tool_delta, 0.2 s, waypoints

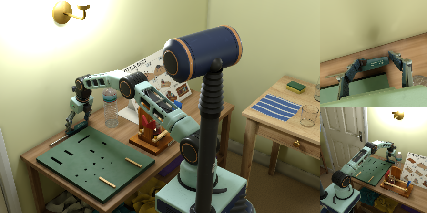R -410 1158 1680, -26 94 22, 64 0 77, 104. Base. Camera 1964, 0 53 85, 100 0 0

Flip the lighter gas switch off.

R502500489501499500508 B500500500
